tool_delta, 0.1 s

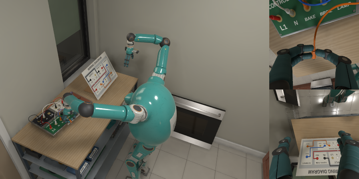R 22 1056 1647, 0 100 0, -38 0 -93, 126, tips 0 -75 146, 12 74 147, -12 74 147. L -411 1280 1111, -6 100 -4, 77 7 64, 4, tips 0 11 129, 12 -9 130, -12 -11 131. Base. Camera 1386, 4 64 76, 100 -7 0

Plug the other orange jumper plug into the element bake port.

R500500501500500500500 L547534481500513481496t500487491i500509495m500512494 B500500500
